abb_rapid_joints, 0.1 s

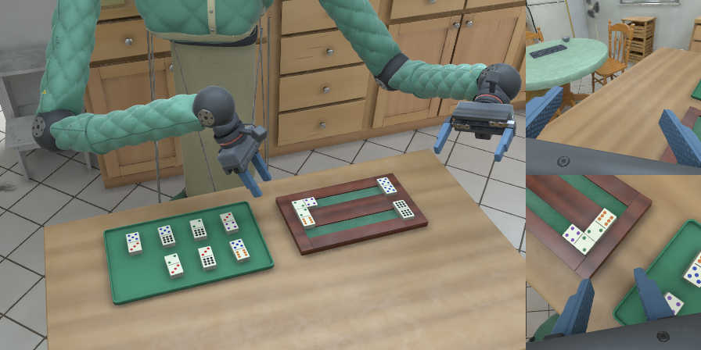R joints 37 12 -59 113 -138 86 1, 596 212 960, 14 48 -86, 95 -30 -1, 47. L joints -11 34 39 114 -90 61 -61, 622 628 1101, 86 -44 -24, -50 -82 -29, 110. Torso joints 811. Camera 1547 276 1809, -76 -5 -65, -7 100 1
T_ROB_R: MoveAbsJ [37.0,12.2,-59.3,112.6,-137.7,86.2,1.0], vmax, fine, tool0;
T_ROB_R: g_MoveTo 46.7;
T_ROB_L: MoveAbsJ [-11.0,34.1,38.7,113.7,-90.0,60.8,-61.0], vmax, fine, tool0;
T_ROB_L: g_MoveTo 110.0;
Set_torso [810.9];

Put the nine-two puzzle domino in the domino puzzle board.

T_ROB_R: MoveAbsJ [34.9,13.9,-57.5,115.9,-144.3,88.7,11.5], vmax, fine, tool0;
